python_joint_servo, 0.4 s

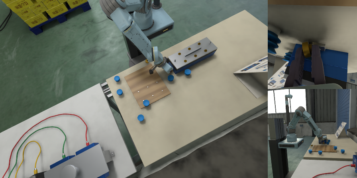R joints 50 51 43 121 -5 12 -121, 527 -46 23, 29 46 -84, -94 -5 -35, 14. Torso joints 540. Base. Camera 899 -348 837, -40 3 -92, 42 90 -15
arm.servo_j([0.878, 0.886, 0.758, 2.108, -0.086, 0.217, -2.104])
arm.gripper.move(0.014)
torso.move(0.540)
base.move(0.000, 0.000, 0.000)

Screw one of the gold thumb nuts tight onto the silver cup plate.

arm.servo_j([0.917, 0.868, 0.769, 2.126, -0.095, 0.202, -2.112])
arm.gripper.move(0.000)
